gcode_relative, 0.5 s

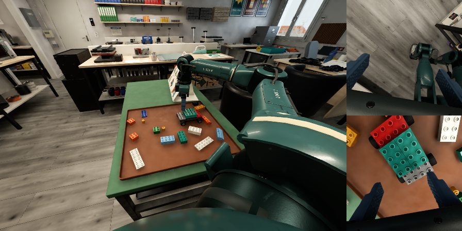R 444 -476 964, 0 -1 -100, -64 77 -1, 72. L 271 331 1023, 1 0 -100, 1 -100 0, 110. Base. Head -44 37. Camera 92 -60 1297, 57 -55 -60, -69 -72 0

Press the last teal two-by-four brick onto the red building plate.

T1 G91 G1 X-79.6 Y86.4 Z-11.4 A0.0 B-0.2 C14.5 S72.4
